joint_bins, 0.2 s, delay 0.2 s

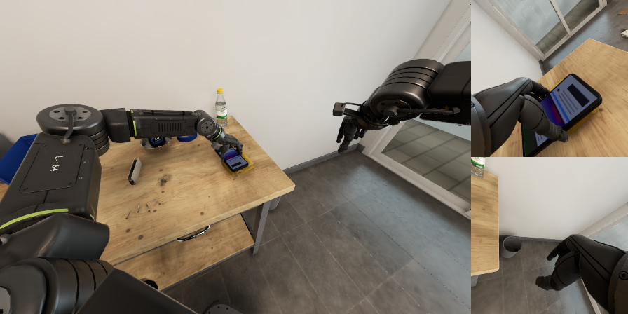R joints 135 31 -125 102 -90 58 -111, 566 -114 234, 0 0 -100, 100 0 0, 23, tips 13 15 105, 13 63 106, 5 36 62, -8 34 55, -18 33 50. L joints 104 53 -117 93 99 -38 -2, 584 226 66, -1 0 -100, -78 62 1, 73, tips 12 3 105, 18 -83 106, 3 -82 105, -11 -82 103, -24 -79 90. Torso joints 721. Camera 133 31 499, 70 27 -67, 36 -93 0

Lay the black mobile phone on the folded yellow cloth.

128 128 128 128 128 128 128 71 128 128 128 128 128 128 128 128 128 128 128 128 128 128 128 129 127 127 127 129 128 128 182 128 128 128 128 128 128 128 128 128 128 128 128 128 128 128 128
